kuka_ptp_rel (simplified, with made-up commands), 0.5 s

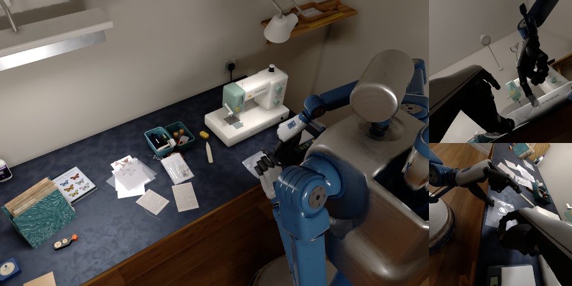R joints 75 64 -105 128 64 -45 3, 497 -216 51, -6 -16 -99, 41 90 -17, 0, tips 46 111 134, 41 156 173, 8 57 91, -14 53 84, -31 54 77. L joints -25 2 -31 104 14 42 -28, 508 -46 76, 97 -21 -15, -15 2 -99, 66, tips 22 -7 177, 21 -127 178, 9 -62 106, -14 -57 94, -30 -55 84. Torso joints 381. Camera -285 831 1328, 57 -42 -70, -57 -82 3

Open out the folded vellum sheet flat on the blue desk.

R: PTP_REL {A1 -5.93, A2 8.98, A3 -2.06, A4 -0.54, A5 2.47, A6 17.42, A7 -12.72}
R: SET_index({index_x 0.0, index_y 0.2, index_z -1.0})
L: PTP_REL {A1 0.04, A2 0.03, A3 0.10, A4 0.08, A5 0.11, A6 -0.15, A7 0.10}
L: GRIP(74.0)
